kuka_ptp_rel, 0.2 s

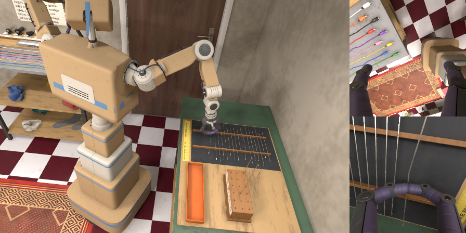R joints 121 31 128 112 30 -3 12, 229 -597 42, 8 -15 -99, -49 86 -17, 0, tips 0 -6 129, 0 5 130. L joints -21 131 18 104 -70 34 -145, 350 468 245, 0 0 -100, -1 -100 0, 126, tips 0 75 146, 0 -74 147. Torso joints 542. Base. Camera -744 -770 1030, 68 28 -68, 46 -88 9

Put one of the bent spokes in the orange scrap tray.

R: PTP_REL {A1 2.27, A2 3.26, A3 -5.95, A4 2.13, A5 3.25, A6 0.75, A7 -5.24}
